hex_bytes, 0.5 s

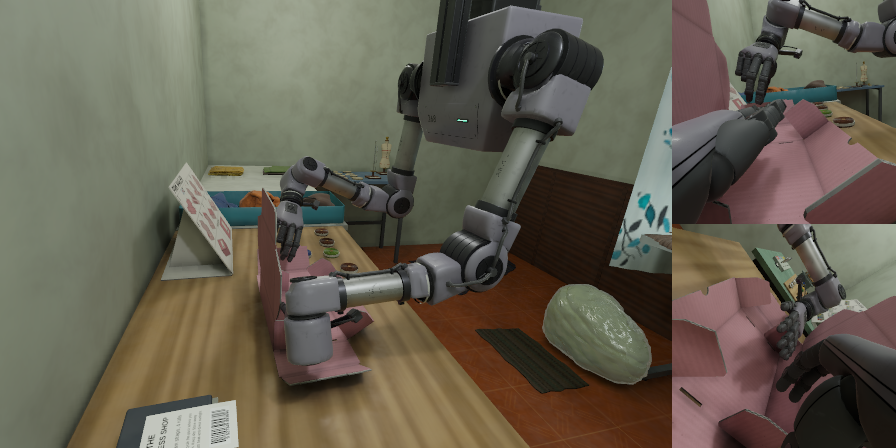R -116 372 878, -25 93 -26, 27 -18 -94, 58, tips 15 10 125, 24 84 126, 5 82 126, -11 40 66, -27 38 59. L 0 443 672, 32 75 57, 49 39 -78, 29, tips 55 -104 74, 30 -143 97, 5 -153 102, -20 -145 97, -44 -122 85. Base. Camera 1256, 2 31 95, 100 -6 0

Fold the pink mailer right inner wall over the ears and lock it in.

863890A2B7D66C081B8EC8028558007F879B80080078E801800800800800800800800800800800800800B12800800800800800800800800800800800800800800800800800800
